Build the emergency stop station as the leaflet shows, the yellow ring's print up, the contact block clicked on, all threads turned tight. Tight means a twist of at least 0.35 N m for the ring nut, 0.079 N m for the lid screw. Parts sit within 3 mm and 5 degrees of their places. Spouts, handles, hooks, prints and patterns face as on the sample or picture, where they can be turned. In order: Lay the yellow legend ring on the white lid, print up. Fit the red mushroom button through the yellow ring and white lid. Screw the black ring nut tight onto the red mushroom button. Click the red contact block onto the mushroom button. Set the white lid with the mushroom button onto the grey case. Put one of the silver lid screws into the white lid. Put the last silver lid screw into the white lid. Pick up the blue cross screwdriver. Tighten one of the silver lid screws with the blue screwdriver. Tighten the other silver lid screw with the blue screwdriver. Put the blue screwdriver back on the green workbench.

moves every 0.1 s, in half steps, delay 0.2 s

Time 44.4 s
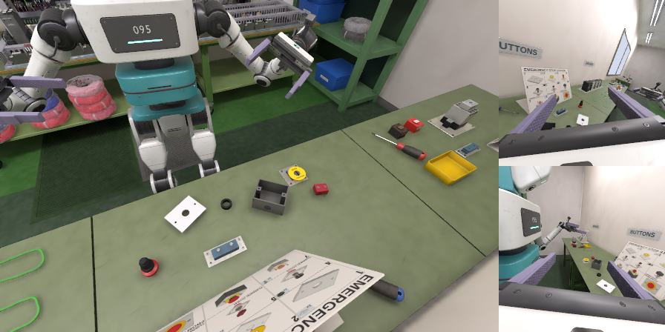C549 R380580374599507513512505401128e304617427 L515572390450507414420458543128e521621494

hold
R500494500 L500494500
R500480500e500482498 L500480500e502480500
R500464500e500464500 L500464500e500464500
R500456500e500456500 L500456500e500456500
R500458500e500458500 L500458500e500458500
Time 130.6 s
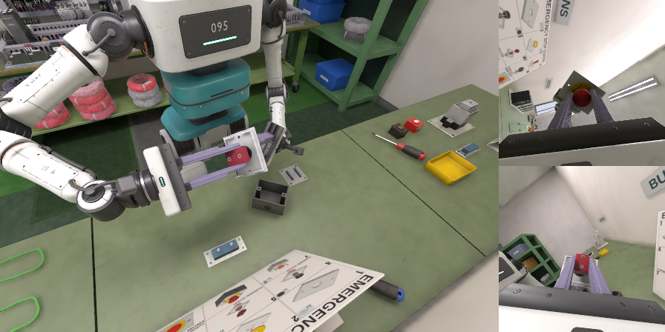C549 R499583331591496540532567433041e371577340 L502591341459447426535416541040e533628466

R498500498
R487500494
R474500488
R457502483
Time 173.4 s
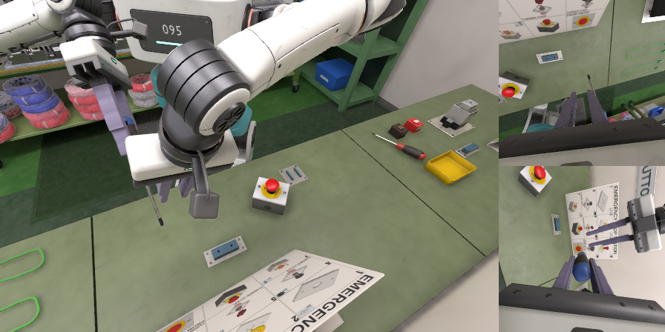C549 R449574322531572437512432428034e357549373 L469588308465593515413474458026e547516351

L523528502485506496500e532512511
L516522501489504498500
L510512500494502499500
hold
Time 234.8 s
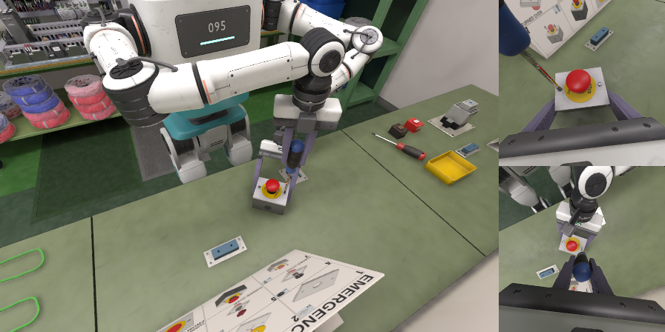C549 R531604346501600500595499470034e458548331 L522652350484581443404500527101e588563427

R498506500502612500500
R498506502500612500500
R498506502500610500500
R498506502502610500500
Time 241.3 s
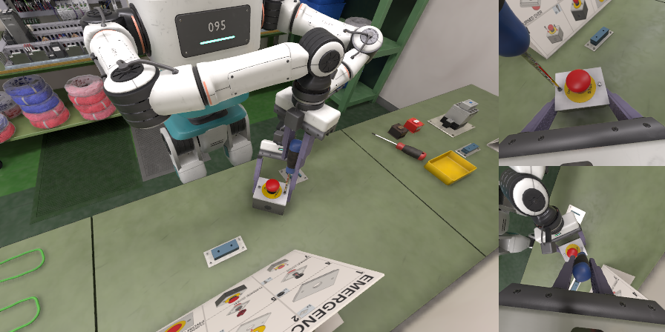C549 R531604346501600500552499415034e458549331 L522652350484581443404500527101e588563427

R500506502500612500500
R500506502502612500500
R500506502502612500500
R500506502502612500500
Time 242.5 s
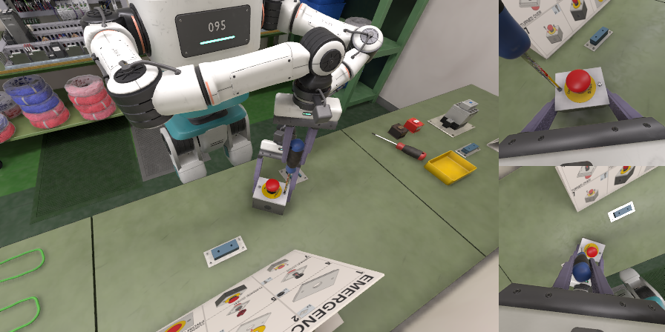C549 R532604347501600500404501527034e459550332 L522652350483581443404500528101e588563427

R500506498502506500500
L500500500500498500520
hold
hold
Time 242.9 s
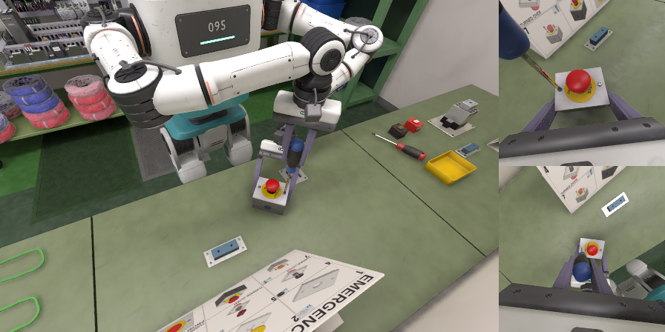C549 R531604347501600500405501531034e459550332 L522652350483581443404500528101e588563427

hold
R500506500 L500498500
R500502500 L503486504
R500496500 L504472510
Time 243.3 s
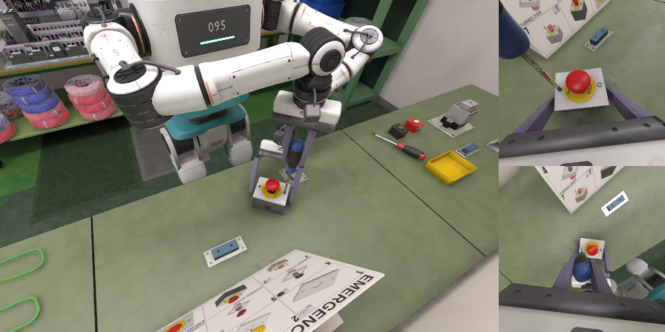C549 R531604347501600500405501532034e459550332 L522652350484581443404500527121e588563427

R500486500 L507456515
R500472500 L508442523e516460526
R498462502498500498500e496466501 L515426528503494504500e518442536
R498456502495496497500e492458499 L525420530506488509500e520434549
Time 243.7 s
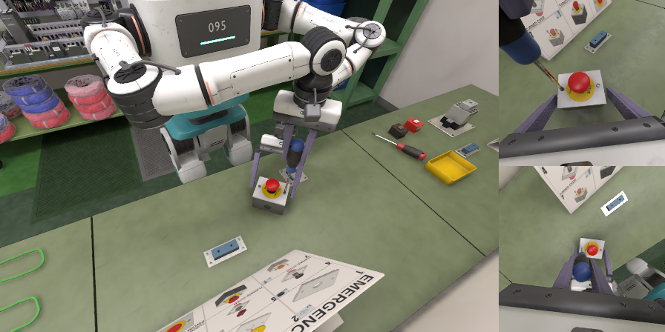C549 R532602347501600500406501533034e459549332 L523645353484581443404500527121e591557431

R496454501493494493500 L545424527510482515500e518434564
R494458503490492491500 L558436523513476518500e516444572
R494466503489490492500 L557444517514474522500
R495472505489490492500 L553452512516474522460
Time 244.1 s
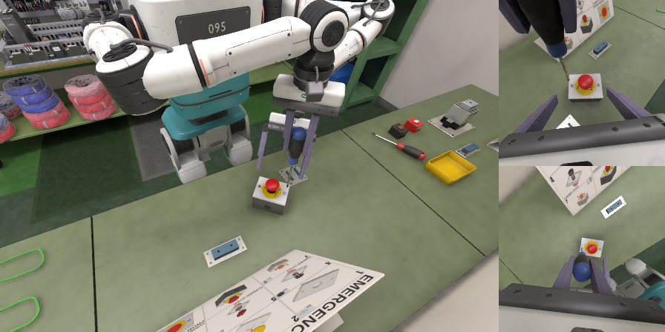C549 R531593347505600496405506530034e456541331 L531628359483582446402491517121e595544445

R499476504488490490500 L548456506516474522460
R498478502488490490500 L543458503516474524460
R499482504488488490500 L537460502516476524460
R501482504486488490500 L535462500518476523460
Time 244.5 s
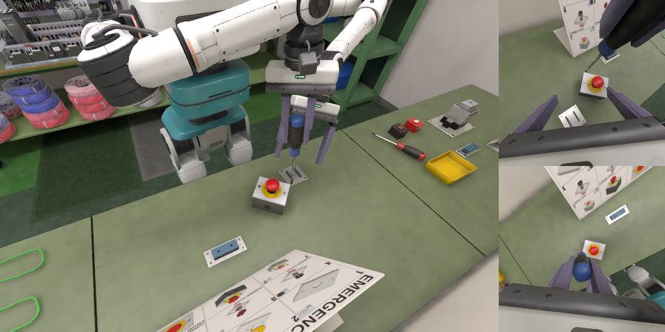C549 R530587348513598487403515521034e453538330 L542617361479585451404473495104e595539456

R501484504484488490500 L530462499518476523460
R503486504484488488500 L528462497518476523476
R503488504486488488500 L526462496518478523500
R503488504486488488500 L521464493520478523500e498488490
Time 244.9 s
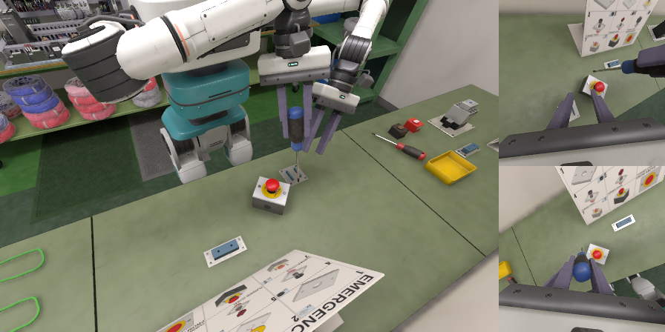C549 R530583349522595478404525510034e450536329 L549609361472586458413459474030e595538459

R505488503484488488500 L519464491520478521500e495480483
R505490505482488489500 L518464489522478521500e495482481
R505490505482488489500 L516464489522478521500e496490474
R505490503482488487500 L514462486522480521500
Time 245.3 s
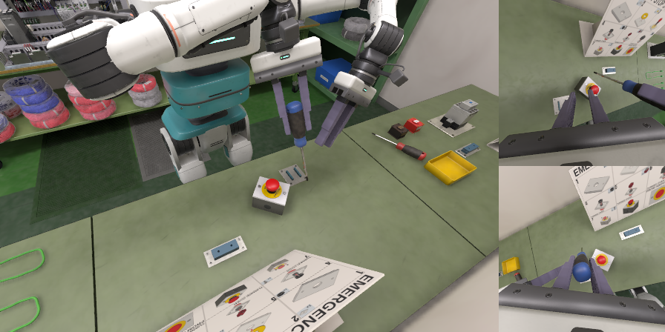C549 R531580350533589469406534498034e448534328 L554600360464586465427450453030e595535456

R507492505482488487500 L509462482524480520500
R507494505480488487500 L507460481526480520500
R509494507480488487500 L502460477527482518500
R510494509480490487500 L498460474525486518500
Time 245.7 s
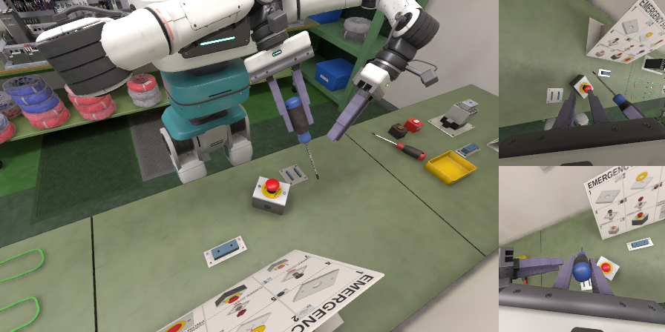C549 R532579351545580461411542484034e446533328 L557592356454585474444450434030e593532448

R509496507480490489500 L491464469523488515500
R511498506482490489500 L485470468522492513500
R511500506486494490500 L477480469520496509500
R509502505489496492500 L473490472515496508500
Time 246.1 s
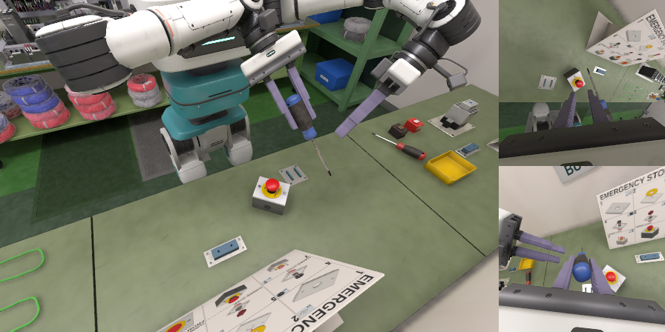C549 R535578352555569453416546470034e447532328 L556583350446583485458458420030e588530434

R505502503491496493500 L475500482511496504500
R503500504493496497500 L482510491507498503500
L491510497
L498504498
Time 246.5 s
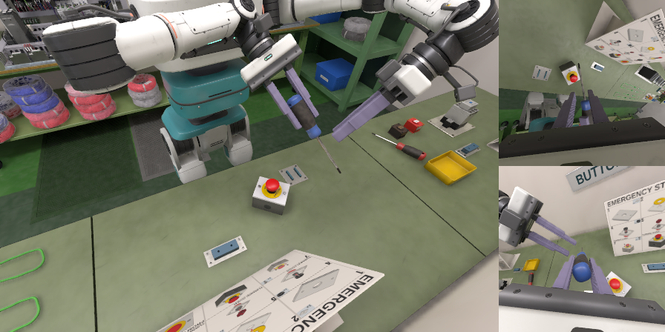C549 R536578353561562450420548463034e448533329 L550582345442581492462465415030e584530425

R500500500
hold
L498500500
L494508501
L488518500
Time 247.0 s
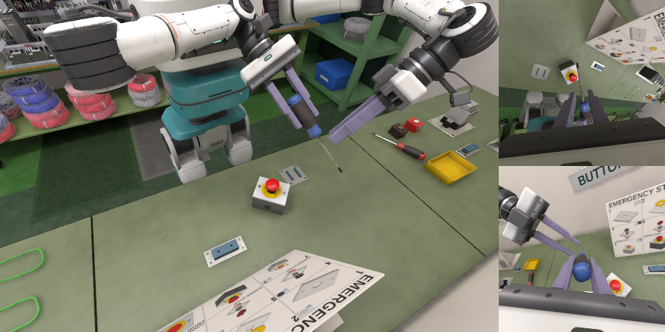C549 R536578353561561450421548462034e448533329 L550583345442581493462465414030e584530425

L486522498500498500500
L486522498
L488518498
L492514499
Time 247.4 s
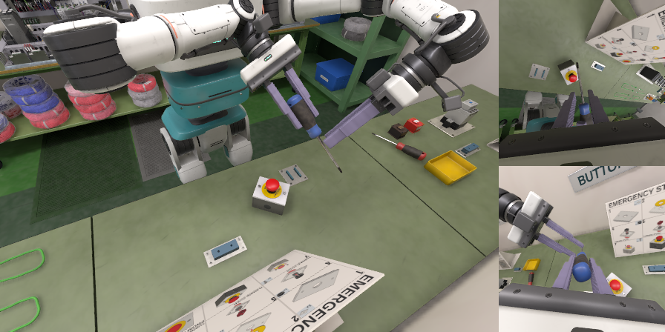C549 R536578353561561450421548462034e448533329 L547586345442581492463465414030e585532425

L496506499
hold
L500500500500500500470
L500500500
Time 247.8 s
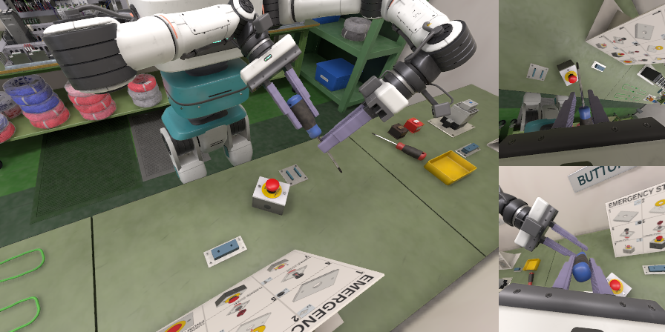C549 R536578353561561450421548462034e448533329 L545589345442581492463465414030e585532425

hold
hold
hold
hold
hold
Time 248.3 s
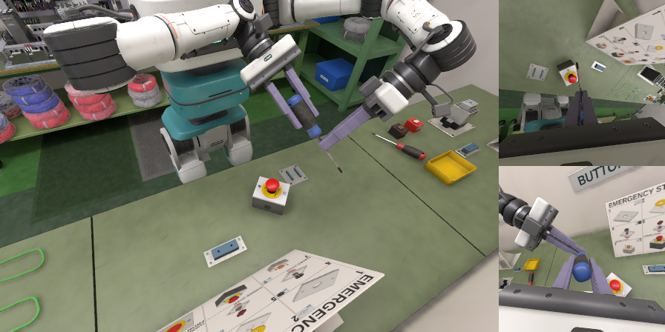C549 R536578353561561450421548462034e448533329 L545589345442581492463465414005e585532425

hold
R500500500500500500520
hold
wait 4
R494496503 L504502497
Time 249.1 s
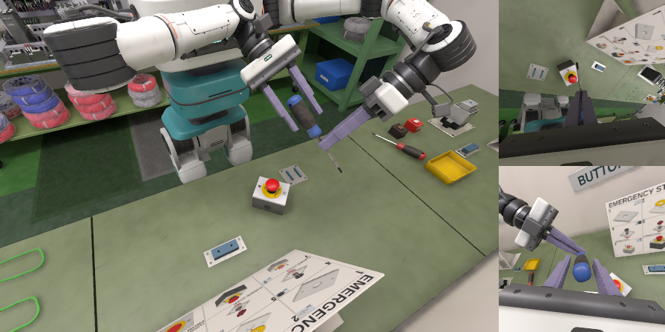C549 R536578353561561450421548462054e448533329 L545589345442581492463465414005e585532425

R485486510 L511510492
R479478518 L516518485
R473472523 L521522480
R475474520 L519522483
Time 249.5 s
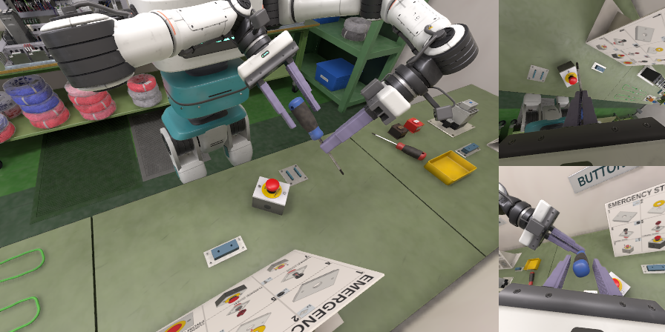C549 R534575356561561450421548462054e448531329 L548591343442581492463465414005e584534423

R482482515 L513518490
R491490510 L507512495498500500500
hold
hold
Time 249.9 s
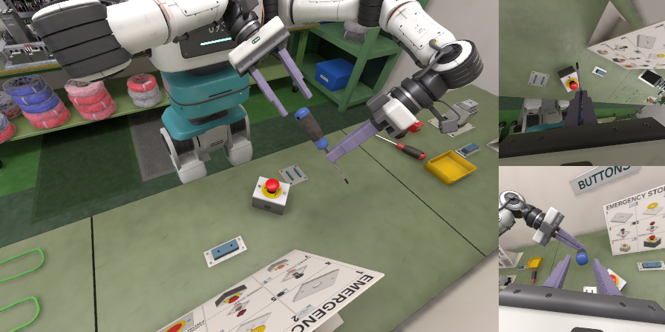C549 R529571359561561450421548462054e447528330 L550595340442581492463465414005e583537420

hold
B500500499
L500500500 B500500494
B500500484
B500500471
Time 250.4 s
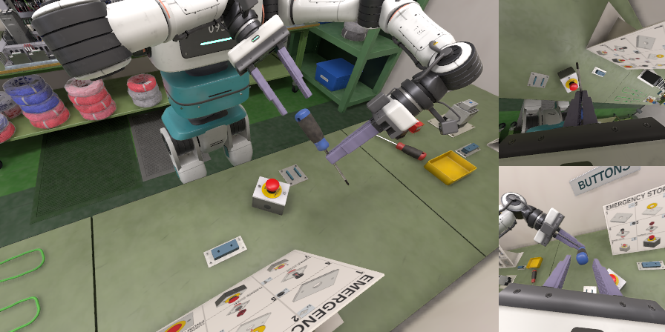C549 R529571359560561449420548463054e447528330 L550595340441581492462464415005e583537420

R498500498 L498500498 B501500459
R496500499 B501500450
L498500498 B501500442
B501500434
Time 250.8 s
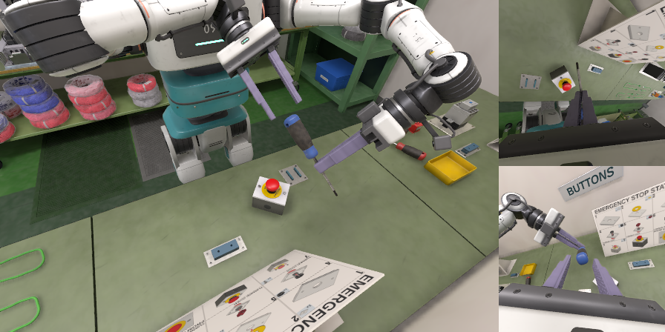C549 R519571351554561443417548472054e434528332 L538595330441581499453464420005e580537405

B501500428
L498500498 B500500425
B500500424
R498500500 L500498500500500500500 B501500424
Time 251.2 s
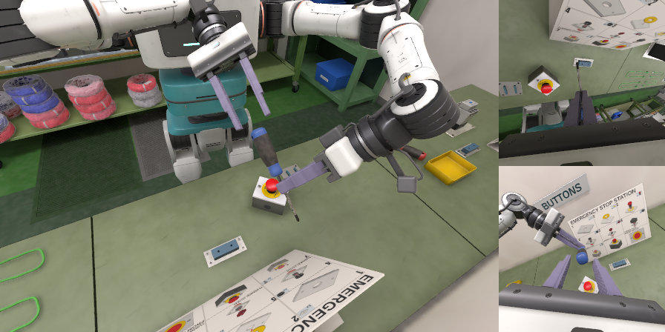C549 R499571341541561432413548491054e412528340 L513595316442581512436464431005e570537381

B501500426
L500500500 B501500430
B501500437
B501500444
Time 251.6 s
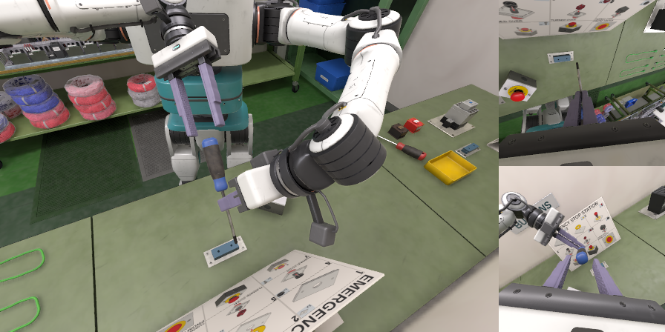C549 R475571334525561425413548510054e391528354 L483595307446581525422465448005e554537357

R502500500 B501500453
L502500500 B500500464
R502500500 B500500475
B500500487
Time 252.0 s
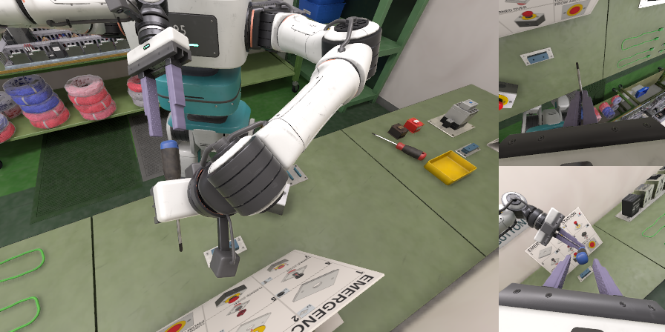C549 R460571333513561422415548523054e379528365 L464595305451581532416465460005e541537344

R504500499 L504498499
hold
hold
hold
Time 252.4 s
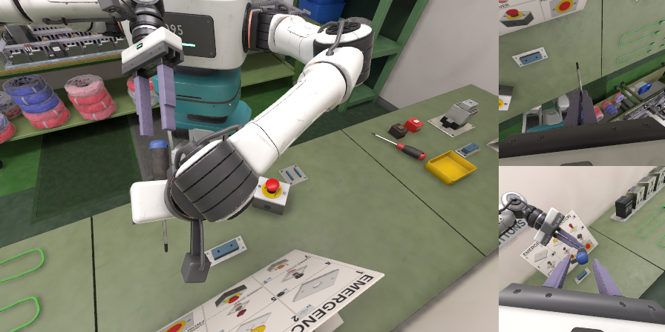C549 R458571333511561422416548525054e378528366 L461595305451581533415465461005e539537343

hold
L508502501498504500500
L519504503494508501500
L537508506490514502500
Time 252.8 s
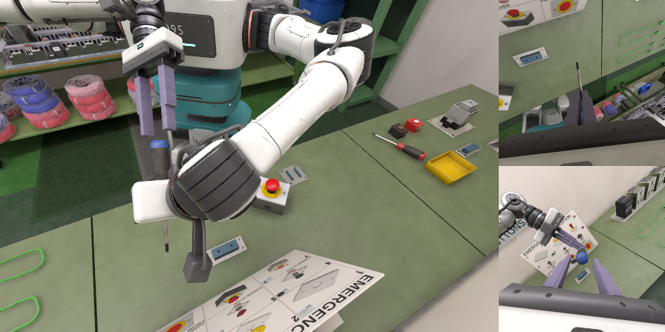C549 R458571333511561422416548525054e378528366 L462595305452581533414464463005e539537343

L556514509488518502500
L577520512486522502500
L589524514484528503500
L595524513484530503500
